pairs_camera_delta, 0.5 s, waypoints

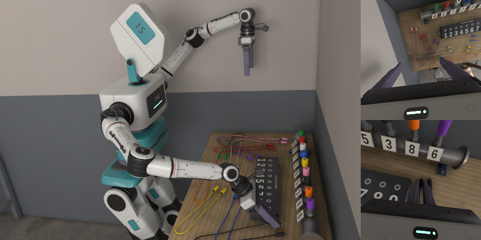R 338 365 1186, 67 72 17, -20 40 -89, 13. L 339 -252 1647, 11 92 39, -31 40 -86, 128. Base. Camera 1659, -11 -92 -39

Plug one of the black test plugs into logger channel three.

R: position x=-17 y=-60 z=-6 rotation rx=+6.6 ry=+12.9 rz=+16.6 grip=-13 | L: position x=+0 y=+0 z=+0 | base forward=+0 left=+0 turn_left=+0.0
